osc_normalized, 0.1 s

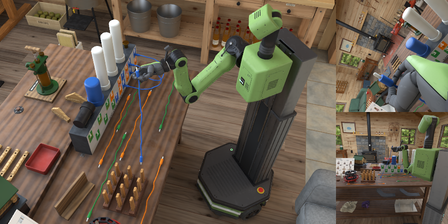R 613 -159 1278, 84 54 -3, 48 -78 -40, 0, tips 18 38 105, 20 54 107, 6 45 62, -10 43 56. Base. Camera 956 879 2345, -28 -58 -76, -90 43 0

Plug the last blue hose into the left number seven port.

[0.004, -0.074, -0.145, -0.022, 0.082, -0.039, 1.00, 0.000, 0.000, 0.000, 0.000, 0.000, 0.000, 0.000, 0.000, 0.000, 0.000, 0.000, 0.000, 0.000, 0.000, 0.000]
